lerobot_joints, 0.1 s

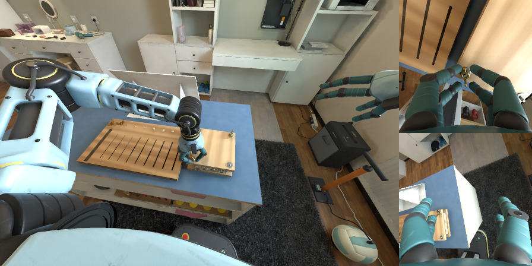R joints 101 68 -76 101 -85 77 -46, 554 -284 1092, 51 27 -82, -7 -93 -35, 112, tips 19 -66 131, 19 66 131, -19 66 131, -19 -66 131. L joints 107 44 -113 124 -85 75 19, 374 127 875, -1 0 -100, 53 -85 -1, 13, tips 18 15 130, 19 -14 130, -19 -14 130, -19 14 130. Torso joints 629. Base. Head 17 50. Camera 128 22 1331, 62 19 -76, 29 -96 0
{"right_j1.pos": 100.6, "right_j2.pos": 68.3, "right_j3.pos": -76.2, "right_j4.pos": 101.1, "right_j5.pos": -85.2, "right_j6.pos": 77.1, "right_j7.pos": -45.9, "right_grip.pos": 100, "right_thumb_x.pos": 18.6, "right_thumb_y.pos": -66.0, "right_thumb_z.pos": 130.9, "right_index_x.pos": 18.6, "right_index_y.pos": 65.7, "right_index_z.pos": 130.9, "right_middle_x.pos": -18.6, "right_middle_y.pos": 65.5, "right_middle_z.pos": 130.9, "right_ring_x.pos": -18.6, "right_ring_y.pos": -65.6, "right_ring_z.pos": 130.9, "left_j1.pos": 107.0, "left_j2.pos": 43.8, "left_j3.pos": -112.6, "left_j4.pos": 123.9, "left_j5.pos": -85.4, "left_j6.pos": 74.7, "left_j7.pos": 19.1, "left_grip.pos": 11, "left_thumb_x.pos": 18.5, "left_thumb_y.pos": 15.1, "left_thumb_z.pos": 130.2, "left_index_x.pos": 18.6, "left_index_y.pos": -13.9, "left_index_z.pos": 130.4, "left_middle_x.pos": -18.6, "left_middle_y.pos": -14.5, "left_middle_z.pos": 130.1, "left_ring_x.pos": -18.6, "left_ring_y.pos": 14.4, "left_ring_z.pos": 130.2, "t1.pos": 629.5, "forward.pos": 0.0, "left.pos": 0.0, "turn_left.pos": 0.0, "pan.pos": 16.9, "tilt.pos": 49.6}

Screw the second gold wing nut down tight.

{"right_j1.pos": 100.5, "right_j2.pos": 68.3, "right_j3.pos": -76.2, "right_j4.pos": 101.1, "right_j5.pos": -85.2, "right_j6.pos": 77.1, "right_j7.pos": -45.9, "right_grip.pos": 100, "right_thumb_x.pos": 18.6, "right_thumb_y.pos": -65.3, "right_thumb_z.pos": 131.4, "right_index_x.pos": 18.6, "right_index_y.pos": 65.5, "right_index_z.pos": 131.4, "right_middle_x.pos": -18.6, "right_middle_y.pos": 65.4, "right_middle_z.pos": 131.4, "right_ring_x.pos": -18.6, "right_ring_y.pos": -65.4, "right_ring_z.pos": 131.4, "left_j1.pos": 106.4, "left_j2.pos": 43.8, "left_j3.pos": -112.9, "left_j4.pos": 123.8, "left_j5.pos": -86.2, "left_j6.pos": 74.0, "left_j7.pos": 19.9, "left_grip.pos": 6, "left_thumb_x.pos": 18.5, "left_thumb_y.pos": 12.4, "left_thumb_z.pos": 130.6, "left_index_x.pos": 18.6, "left_index_y.pos": -10.9, "left_index_z.pos": 131.4, "left_middle_x.pos": -18.6, "left_middle_y.pos": -11.5, "left_middle_z.pos": 131.1, "left_ring_x.pos": -18.6, "left_ring_y.pos": 11.4, "left_ring_z.pos": 131.2, "t1.pos": 629.5, "forward.pos": 0.0, "left.pos": 0.0, "turn_left.pos": 0.0, "pan.pos": 16.9, "tilt.pos": 49.6}
